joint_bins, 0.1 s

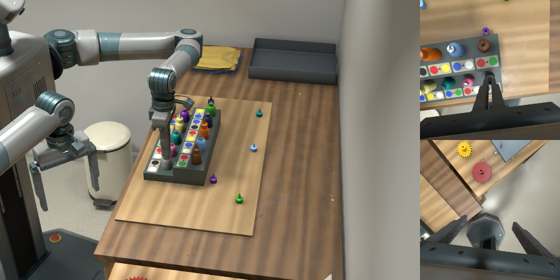R joints 104 56 -79 129 -70 102 -71, 439 -266 248, 0 0 -100, -54 -84 0, 128. L joints 83 41 -80 125 89 -98 97, 485 170 109, 1 0 -100, 24 -97 0, 9. Torso joints 642. Base. Camera 1209 -1159 1211, -32 75 -57, 92 40 0

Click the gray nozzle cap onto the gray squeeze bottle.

128 128 128 128 128 128 128 255 130 128 129 129 129 127 129 43 128 128 128 128
